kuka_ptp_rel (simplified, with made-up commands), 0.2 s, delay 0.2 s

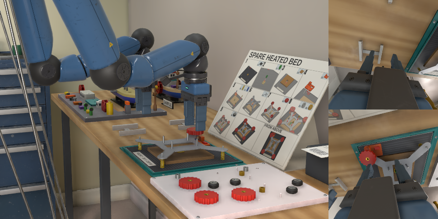R joints -25 21 82 0 -103 25, 521 -10 67, 0 0 -100, 0 -100 0, 64. L joints 2 3 108 0 -111 -2, 447 226 73, 0 0 -100, -1 -100 0, 50. Torso joints 727. Base. Camera -97 -1289 405, 37 91 -20, 93 -38 0

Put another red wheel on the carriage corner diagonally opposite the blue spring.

R: PTP_REL {A1 4.59, A2 -5.36, A3 7.15, A4 0.02, A5 -1.77, A6 -4.59}
L: GRIP(50.3)
